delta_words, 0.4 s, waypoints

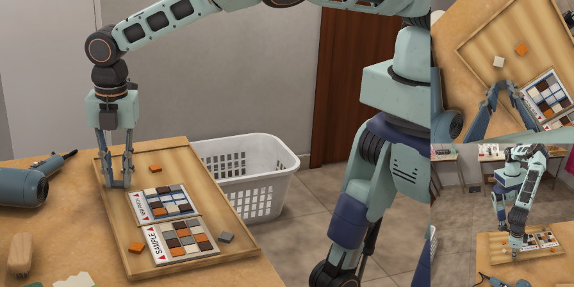R -200 617 1092, 0 100 0, 100 0 -6, 24. Base. Camera 653, 0 44 90, 100 0 0

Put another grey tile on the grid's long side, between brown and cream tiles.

R up 6 tipaway 0 close 4 B500500500
